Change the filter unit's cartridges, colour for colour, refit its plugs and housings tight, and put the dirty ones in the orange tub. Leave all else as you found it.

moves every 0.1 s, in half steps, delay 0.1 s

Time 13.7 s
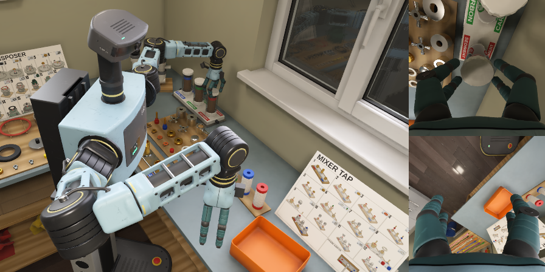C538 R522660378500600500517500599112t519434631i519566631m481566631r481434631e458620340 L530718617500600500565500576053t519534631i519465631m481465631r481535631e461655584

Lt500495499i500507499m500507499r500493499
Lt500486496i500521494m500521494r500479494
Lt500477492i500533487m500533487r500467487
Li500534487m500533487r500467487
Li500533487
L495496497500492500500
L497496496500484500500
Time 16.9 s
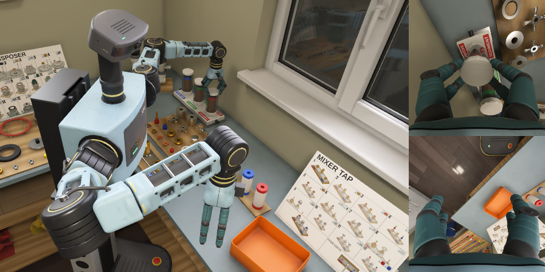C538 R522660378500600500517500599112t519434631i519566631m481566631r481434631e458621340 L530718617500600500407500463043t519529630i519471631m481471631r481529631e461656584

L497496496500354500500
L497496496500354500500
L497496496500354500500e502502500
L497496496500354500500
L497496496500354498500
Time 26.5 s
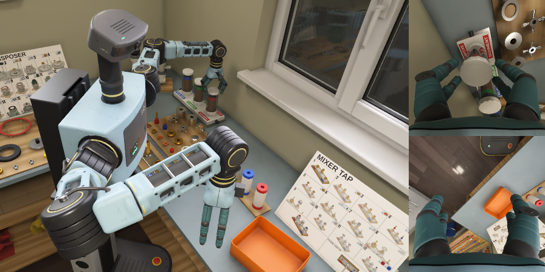C538 R522660378500600500517500599112t519434631i519566631m481566631r481434631e458620340 L530717617500600500402500481061t518538631i519461631m481462631r481538631e461656584

L498498498500648500500e502502500
L500498498500646500500
L498498498500646500500
L498498498500648500500
L498498498500646500500
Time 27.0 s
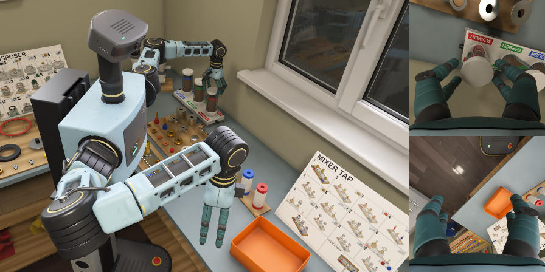C538 R522660378500600500517500599112t519434631i519566631m481566631r481434631e458620340 L530717617500600500431500572061t518538631i519461631m481462631r481538631e461656584

L498498498500630498500e500502500
L498498498500608498500t500494500i500506500m500506500r500494500
L498498498500572500500t500488500i500512500m500512500r500488500
L498498498500538500500t500488500i500512500m500512500r500488500
Lm500507500r500492500
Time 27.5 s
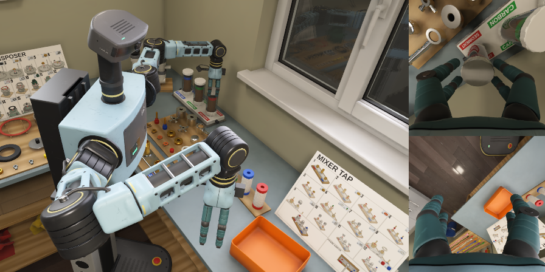C538 R522660378500600500517500599112t519434631i519566631m481566631r481434631e458621340 L530717617500600499507501600052t518533631i519466631m481466631r481534631e461656584

Lt500493498i500510498m500511498r500487498
Lt500484495i500524493m500525492r500474492
Lt500477492i500534487m500535486r500464486
hold
Lt500479493i500532488
L499496496502496500500
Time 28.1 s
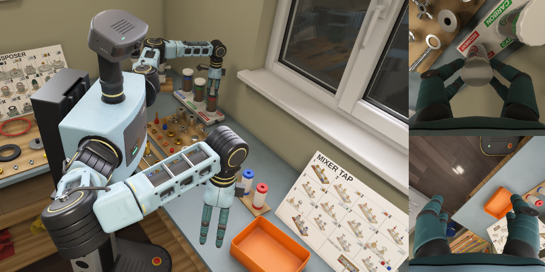C538 R522660378500600500517500599112t519434631i519566631m481566631r481434631e458621340 L530717617500600499513501599042t519529631i519471631m481471631r481530631e461656584

L499496496502482500500
L499496496500462500500
L497496496500426500500
L497496496500392500500
L497496496500366500500e500502500
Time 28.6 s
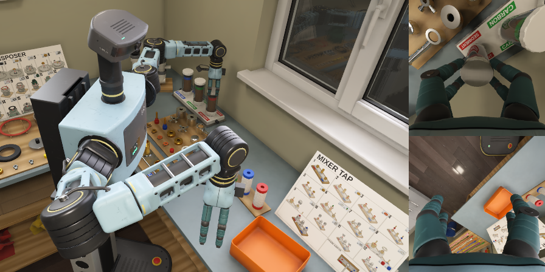C538 R522660378500600500517500599112t519434631i519566631m481566631r481434631e458621340 L530717617500600499497501600041t519529630i519471631m481471631r481530631e461655584

L497496496500356500500
L497496496500352500500
L498496498500352500500e502504500
L498496498500352500500
L498496498500352500500
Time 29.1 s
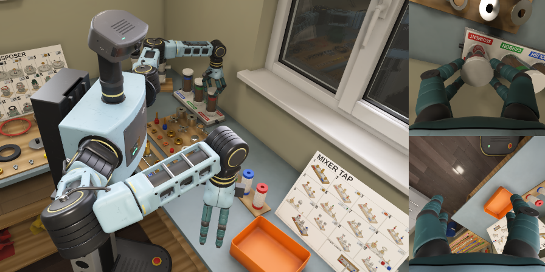C538 R522660378500600500517500599112t519434631i519566631m481566631r481434631e458621340 L530717617500600500417500556041t519529630i519471631m481471631r481530631e461656584

L498496498500352500500
L498496498498352500500e506502501
L498496498498350500500
L497496496498350500500
L497496496500350502500
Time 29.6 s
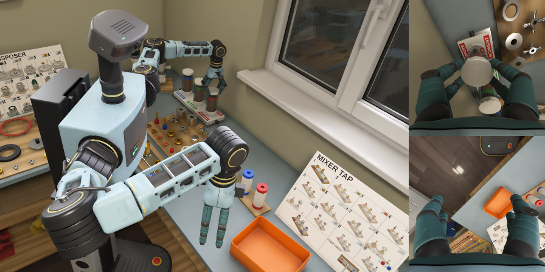C538 R522660378500600500517500599112t519434631i519566631m481566631r481434631e458621340 L530717617500600500408500460041t519528630i519471631m481471631r481530631e461656584

L497496496500352502500e504504499
L497496496500352500500
L495496497500352500500
L495496497498352500500
L495496497498352500500
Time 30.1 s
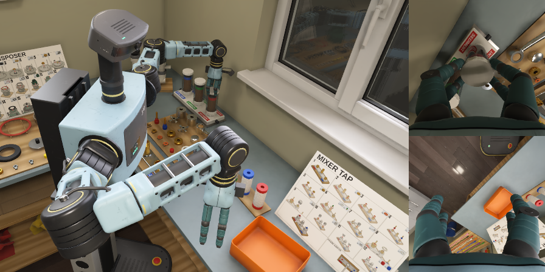C538 R522660378500600500517500599112t519434631i519566631m481566631r481434631e458620340 L530717617500600500485500401041t519528630i519471631m481471631r481530631e461656584

L495496497498352500500e500506498
L495496497500352500500i501532487m501534486r501466486
L497496496500350498500i501532488m501533487r501466487
L497496496500354498500i501532488m501533487r501466487
L497496496500368498500i501532488m501533487r501466487
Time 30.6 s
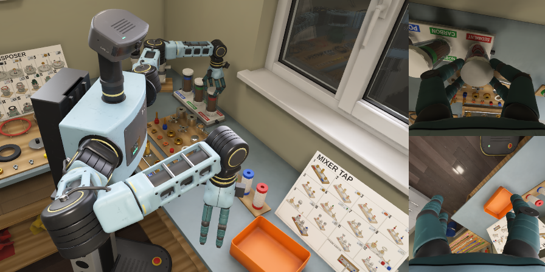C538 R523660378500600500517500599112t519434631i519566631m481566631r481434631e457620340 L530717617500600500575500434041t519528630i519471631m481471631r481530631e461656584

L497496496500390500500t499485496i501525492m501526492r501473492
L497496494500424500500t500495499i500509498m500509498r500491498
L497496494500460500500t500501500i500499500m500499500r500501500
L497496494500502498500t500503500i500497500m500497500r500503500
L497496496500540498500t500504500i500495500m500495500r500504500
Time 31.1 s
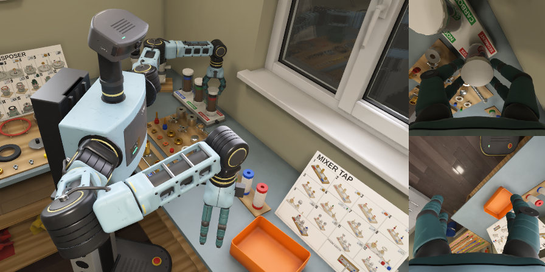C538 R522660378500600500517500599112t519434631i519566631m481566631r481434631e458620340 L530717617499600500600501496043t519530630i519471631m481470631r481531631e461656584

L497498496500582498500t499508500i500492500m500492500r500507500e500506500
L498498498500614500500t499508500i500491500r500505500
L498498498500636500500t499504500i500495500m500496500
L498498500500646500500i500498500r500501500
L498498498500648498500i500501500
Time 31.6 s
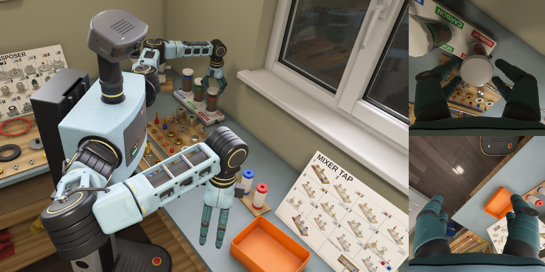C538 R522660378500600500517500599112t519434631i519566631m481566631r481434631e458621340 L530716617500600500590500457061t519538631i519462631m481463631r481538631e461656584

L498498498500648498500e500500500
L498498498500648498500
L498498498500650500500
L498498498502650500500
L498498498500650500500e500504498
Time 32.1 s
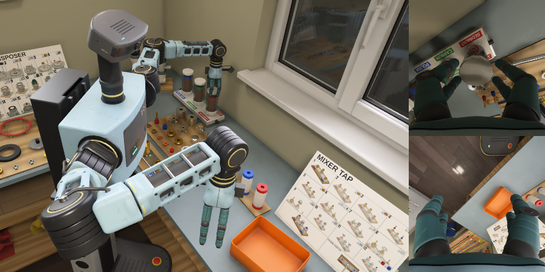C538 R522660378500600500517500599112t519434631i519566631m481566631r481434631e458621340 L530716617500600500502499400061t518538631i519462631m481462631r481538631e461656584

L498498498500650500500
L498498498500650500500
L498498500500650500500
L498498498500650498500
L498498498500648500500e502502500
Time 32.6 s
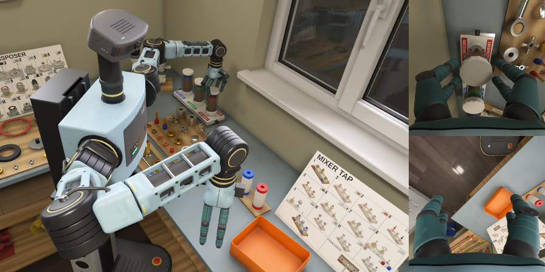C538 R522660378500600500517500599112t519434631i519566631m481566631r481434631e458620340 L530716617500600500416500446061t518538631i519462631m481462631r481538631e461656584

L498498498500648500500
L498498498500648500500
L498498498500650500500
L500498498500650498500
L498498498500650498500e500502500
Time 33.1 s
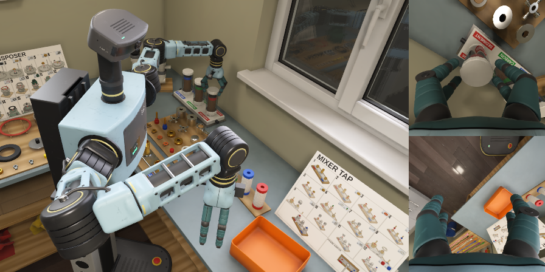C538 R522660378500600500517500599112t519434631i519566631m481566631r481434631e458620340 L530716617500600500410500543061t518538631i519462631m481462631r481538631e461656584

L498498498500650500500
L498498498502646500500
L498498498502632500500
L500498498500610500500t500494500i500506500m500506500r500494500
L498498498500572500500t500488500i500512500m500512500r500488500
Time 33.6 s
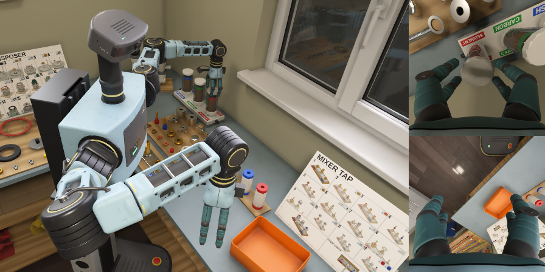C538 R522660378500600500517500599112t519434631i519566631m481566631r481434631e458620340 L530716617500600500478500598061t518538631i519462631m481462631r481538631e461655584

Lt500488500i500512500m500512500r500488500
Lt500495500i500504500m500504500r500496500
Lt500494499i500511498m500511498r500487498
Lt500485496i500524492m500525492r500474492
Lt500478493i500534487m500534487r500464486
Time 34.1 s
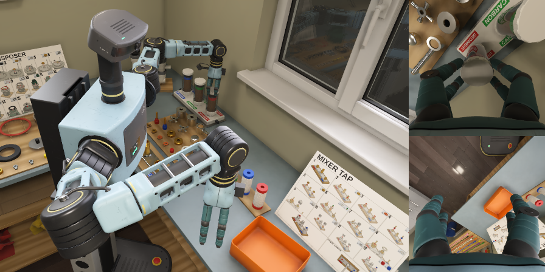C538 R522660378500600500517500599112t519434631i519566631m481566631r481434631e458620340 L530716617500600500518500598045t519530631i519470631m481469631r481531631e461655584

Li500532487
hold
L497496496500498500500r500467487
L497496496500484500500
L497496496500464500500i500531488e502506500
L497496496500426500500
L497496496500394500500
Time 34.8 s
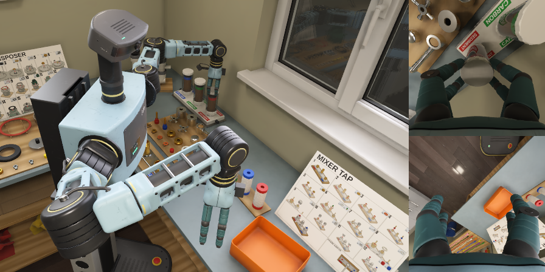C538 R522660378500600500517500599112t519434631i519566631m481566631r481434631e458621340 L530717617500600500511500599041t519529630i519472631m481471631r481530631e461655584

L497496496500370500500
L498496498500358500500
L498496498500354500500e502504500
L498496498500352500500
L497496496500352500500
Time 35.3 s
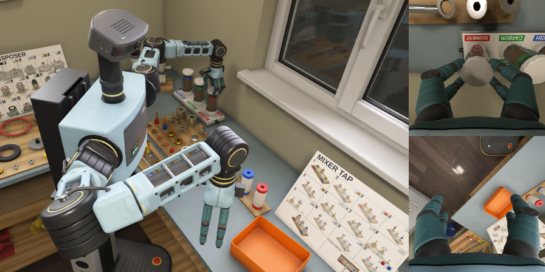C538 R522660378500600500517500599112t519434631i519566631m481566631r481434631e458620340 L530717617500600500443500582041t519529630i519472631m481471631r481530631e461655584

L497496496500352500500
L497496496500354500500e502504500
L497494496500354500500
L497494496500354500500
L497494496500352500500
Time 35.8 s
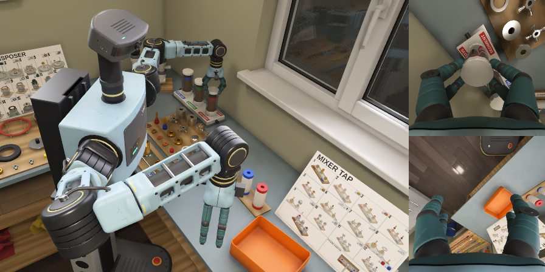C538 R522660378500600500517500599112t519434631i519566631m481566631r481434631e458620340 L530716617500600500401500487041t519529630i519472631m481471631r481529631e461656584

L495494497500352500500
L495494497500352500500e502506500
L495494497500354500500
L497494496498354500500
L497494496498354500500
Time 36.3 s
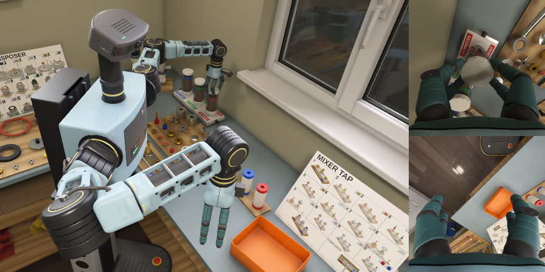C538 R523660378500600500517500599112t519434631i519566631m481566631r481434631e457620340 L530716617500600500457500410041t519529630i519472631m481471631r481529631e461656584

L497494496500352500500
L497494496500352500500
L497494496500354500500e502504500
L497494496500354498500
L497494496500356500500
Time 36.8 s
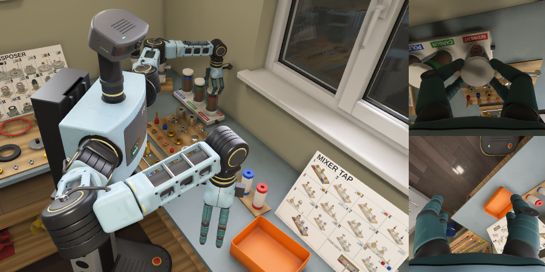C538 R522660378500600500517500599112t519434631i519566631m481566631r481434631e457620340 L530716617500600500553500415041t519529630i519472631m481471631r481529631e461656584

L497496496500370500500
L498496498500392500500
L498494498500428500500
L498490498
L498486498
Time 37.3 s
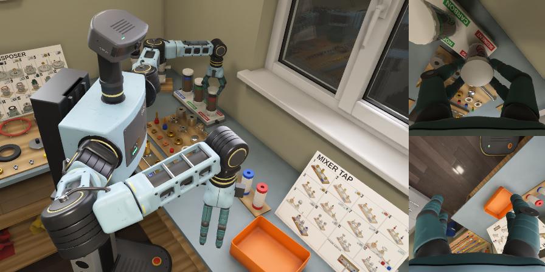C538 R522660378500600500517500599112t519434631i519566631m481566631r481434631e458620340 L530716617500600500598500481041t519529630i519472631m481471631r481529631e461656584

L498484498
L498486498
hold
L498494498
Li501531488m501532487r501467487
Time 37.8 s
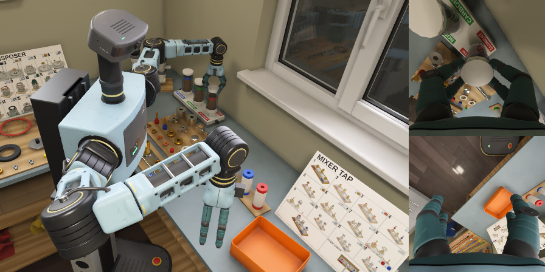C538 R522660378500600500517500599112t519434631i519566631m481566631r481434631e458620340 L530714617500600500599500488041t519529630i519472631m481471631r481529631e461656584

hold
Li501531488m501532487r501467487
L498494498i501531488m501532487r501467487
L498480498i501531488m501532487r501467487
L498462498i501531488m501532487r501467487
L498430498i501531488m501532487r501467487
L498402498i501531488m501532487r501467487e508502499
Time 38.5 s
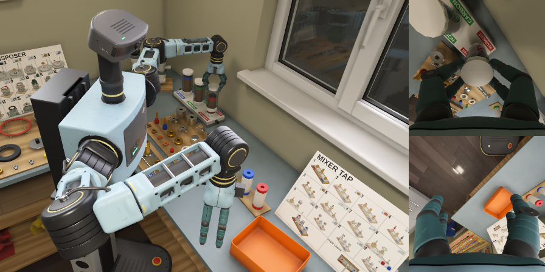C538 R522660378500600500517500599112t519434631i519566631m481566631r481434631e458620340 L530711617500600500599500488041t519529630i519472631m481471631r481529631e461656584

L498376498i501531488m501532487r501467487e516498499
L495362495i501531488m501532487r501467487
L485360484500504500500i501531488m501532487r501467487
L472368468500510500500i502531488m502532487r502467487
Re500500500 L450400442500520500500i502531488m502532487r502467487e464486500
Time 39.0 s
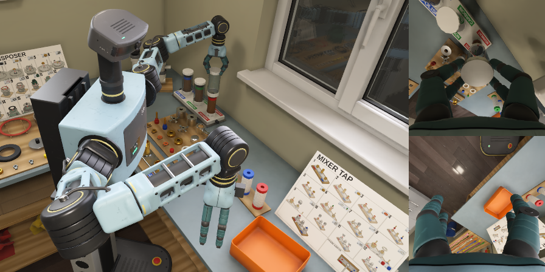C538 R523660378500600500517500599112t519434631i519566631m481566631r481434631e458620340 L529686616500600500599500487041t519529630i519472631m481471631r481529631e463655584

L429436415500530500500i502531488m502532487r502467487e427486498
L423468391500538502500i502531488m502532487r502467487e403482492
Re500496502 L435484377500544502500i502531488m502532487r502467487e407472487
L472494369498546502500i502531488m502532487r502467487e437458488
L512498368498548502500i502531488m502532487r502467487e483450495
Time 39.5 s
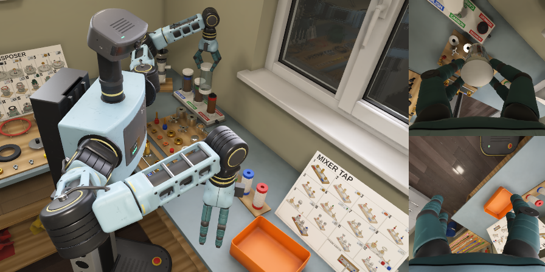C538 R522660378500600500517500599112t519434631i519566631m481566631r481434631e458620340 L518676598501600501594500466041t519529630i519472631m481471631r481529631e451652583

L551500372496546503500i502531488m502532487r502467487e527446502
L577500377496544503500i502531488m502532487r502467487e562452506
L592502383496542501500i502531488m502532487r502467487e590466507
L598502386496542501500t499480494i502531488m502532487r502467487e612492505
L601502388498542498500i502531488m502532487r502467487
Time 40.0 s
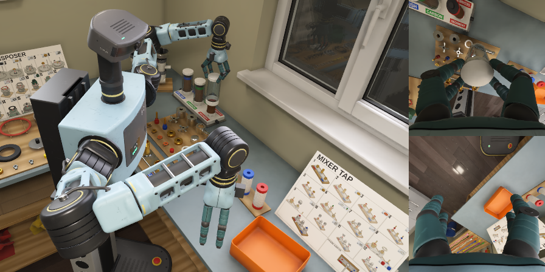C538 R523660378500600500517500599112t519434631i519566631m481566631r481434631e458620340 L529675575500600501579501439041t519529630i519472631m481471631r481529631e455643583

L601502388498542498500i502531488m502532487r502467487
L601504388498542498500i502531488m502532487r502467487
L601508388498542498500i502531488m502532487r502467487e647556467
L597522392498540498500i502531488m502532487r502467487e635548457
L592540397500538498500i502531488m502532487r502467487
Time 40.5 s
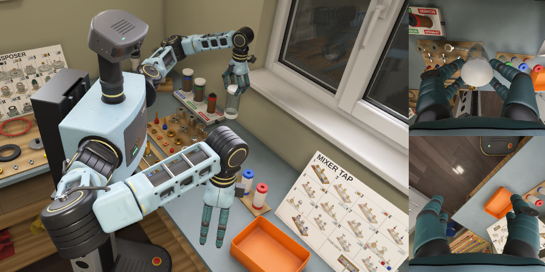C538 R523660378500600500517500599112t519434631i519566631m481566631r481434631e457620340 L550677554499600500559500419041t519529630i519472631m481471631r481529631e482650581

L578570412500532498500i502531488m502532487r502467487
L563596428500526498500i502531488m502532487r502467487
L541622453500518498500i502531488m502532487r502467487
L522636472i502531488m502532487r502467487
L508644486i502531488m502532487r502467487
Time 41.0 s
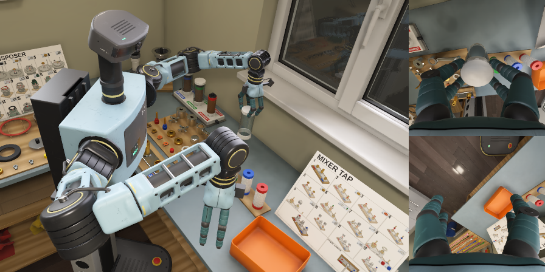C538 R522660378500600500517500599112t519434631i519566631m481566631r481434631e457620340 L564693538499600500542500409041t519529630i519472631m481471631r481529631e499658573

L501646496i502531488m502532487r502467487
L498634500i502531488m502532487r502467486
L496616501i502531488m502532487r502467486
L494586501i502531488m502533487r502467487
L494560503i502531488m502533487r502467487
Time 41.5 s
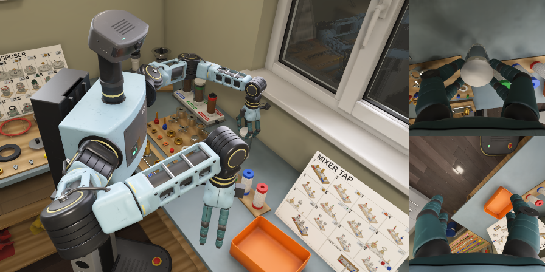C538 R522660378500600500517500599112t519434631i519566631m481566631r481434631e457620340 L565719537500600500541500409041t519529630i519472631m481471631r481529631e497664573

L496540503i502531488m502533487r502467487
L496528501i502531488m502533487r502467487
Li502531488m502533487r502467487
Li502531488m502533487r502467487
Li502531488m502533487r502467487
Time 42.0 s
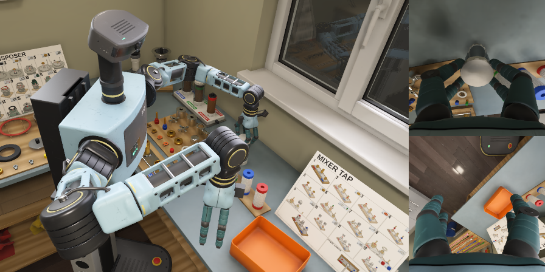C538 R522660378500600500517500599112t519434631i519566631m481566631r481434631e457620340 L565727537500600500542500409041t519529630i519472631m481471631r481529631e497666573

L498498500i502531488m502533487r502467487
Li502531488m502533487r502467487
Li502531488m502533487r502467487
Li502531488m502533487r502467487
Li502531488m502533487r502467487
L498500498i502531488m502533487r502467487
Li502531488m502533487r502467487
L498502498i503531488m502533487r502467487
Li503531488m503533487r503467487
Li503531488m503533487r503467487
Li503531488m503533487r503467487
Li503531488m503533487r503467487
Li503531488m503533487r503467487
Li503531488m503533487r503467487
L498500502i503531488m503533487r503467487
L498498502i503531488m503533487r503467487
L498496500t499490497i501517495m501517495r501482495
L498496500t500501500i500501500m500501500r500501500
L498494500t500502500i500498500m500498500r500502500
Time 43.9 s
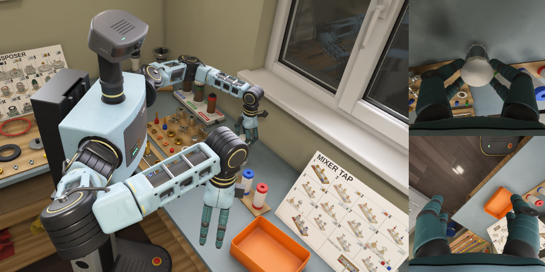C538 R522660378500600500517500599112t519434631i519566631m481566631r481434631e457620340 L565727537500600500542500409041t519529630i519472631m481471631r481530631e497666573

L498492500t500504500i500496500m500496500r500504500
L498484498t500508500i500491500m500491500r500508500
L498470498t500509501i500490500m500490500r500508500
L494448503t500506501i500493500m500493500r500506500
L490422510t500502500i500497500m500498500r500502500
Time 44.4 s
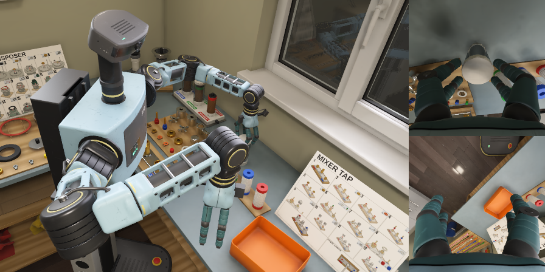C538 R522660378500600500517500599112t519434631i519566631m481566631r481434631e457620340 L565726537500600500542500409054t519536630i519466631m481465631r481536631e497666573

L475412531
L453420557t500499500
L431442585t500488500i500512500m500512500r500488500
L416466601
L409484611t500488500i500512500m500512500r500488500
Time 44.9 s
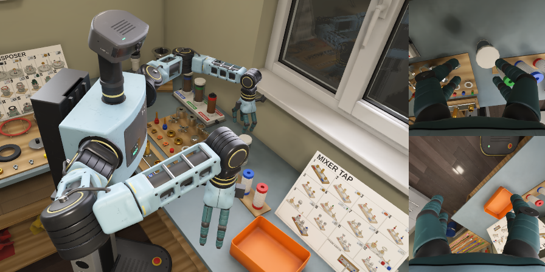C538 R523660378500600500517500599112t519434631i519566631m481566631r481434631e457620340 L561712543501600500542499409062t519539631i519461631m481461631r481539631e490658578

L408494613t500488500i500512500m500512500r500488500
L408498615t500489500i500512500m500512500r500488500
L408498613t500498499i500504499m500504499r500495499
L408498613t500491497i500516495m500516495r500484495e402434494
L406498613t500498499i500503499m500504499r500496499
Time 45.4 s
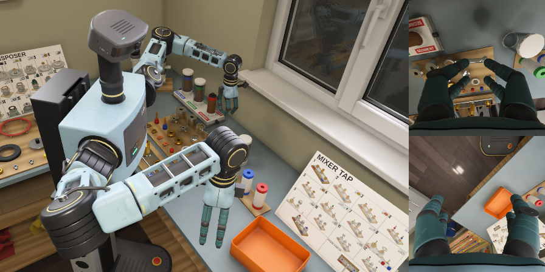C538 R522660378500600500517500599112t519434631i519566631m481566631r481434631e457620340 L544709564501600499541499409024t519519631i519479631m481479631r481521631e468641583

L408498617t500489497i500515495m500515495r500485495
L415498620t500501502i500497502m500497502r500503502
L434498625t500497500i500506499m500506499r500494499
L459498631t500505502i500494503m500494503r500506503
L488502632t500502501i500495502m500495502r500505502
